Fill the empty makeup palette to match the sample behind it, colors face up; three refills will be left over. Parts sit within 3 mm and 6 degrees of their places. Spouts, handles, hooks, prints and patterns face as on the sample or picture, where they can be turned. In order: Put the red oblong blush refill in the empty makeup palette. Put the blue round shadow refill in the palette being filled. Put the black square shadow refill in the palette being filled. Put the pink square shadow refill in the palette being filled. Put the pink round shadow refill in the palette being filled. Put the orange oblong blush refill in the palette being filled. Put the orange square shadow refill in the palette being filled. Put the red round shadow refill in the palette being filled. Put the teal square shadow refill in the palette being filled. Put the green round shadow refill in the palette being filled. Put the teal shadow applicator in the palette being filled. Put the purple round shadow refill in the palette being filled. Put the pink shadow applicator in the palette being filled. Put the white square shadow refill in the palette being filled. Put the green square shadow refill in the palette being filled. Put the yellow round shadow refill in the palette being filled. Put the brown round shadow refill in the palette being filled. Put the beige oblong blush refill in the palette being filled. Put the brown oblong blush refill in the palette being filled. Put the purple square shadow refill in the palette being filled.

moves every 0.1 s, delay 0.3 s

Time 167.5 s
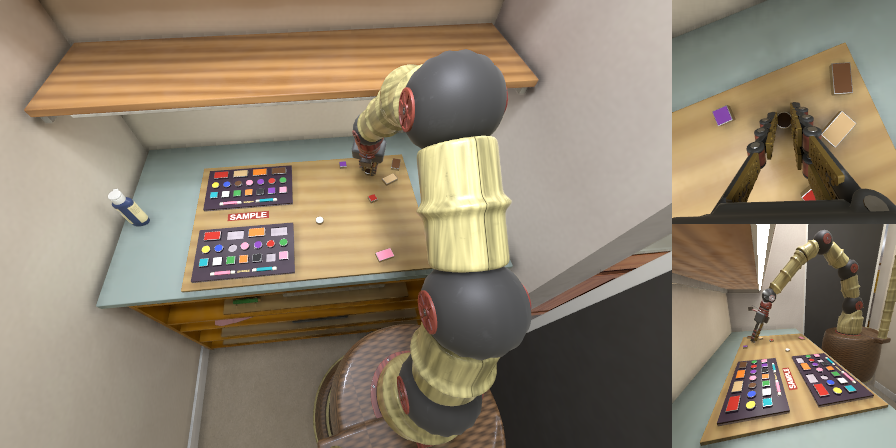C557 R525681430510591539597500476019e530547325

R490481490503505502500
R479485484499509502500
R469490478496511503500
R460494472494513503500
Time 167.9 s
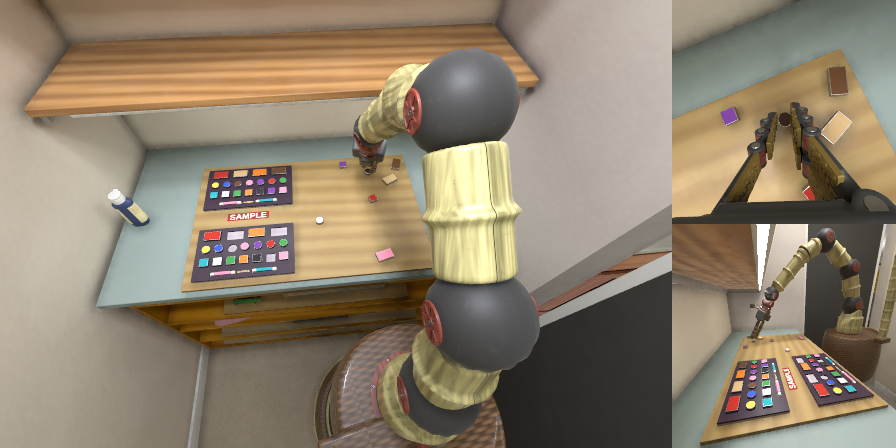C557 R524676428509589544597503474018e530545321

R456497468493515503500
R453499466493515503500
R453500465494515503500
R453500465495515503500
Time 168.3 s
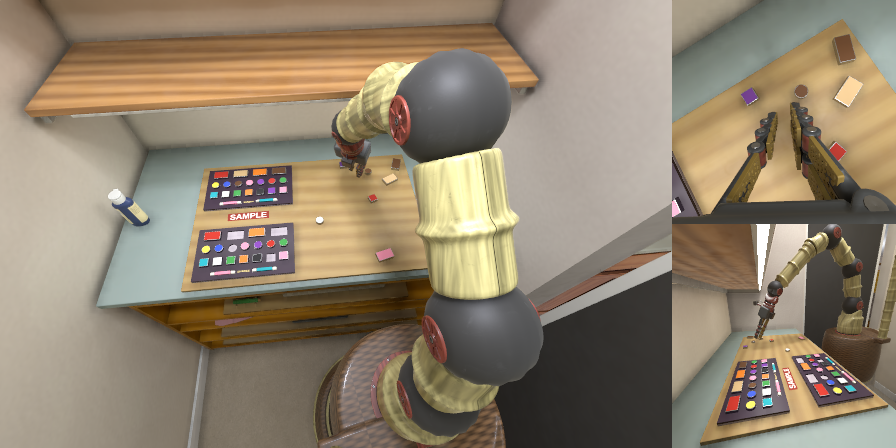C557 R511673419513591538591504459018e526543316

R454499465496516503500
R454499465497515503500
R454499465498515503500
R454499465498515502500
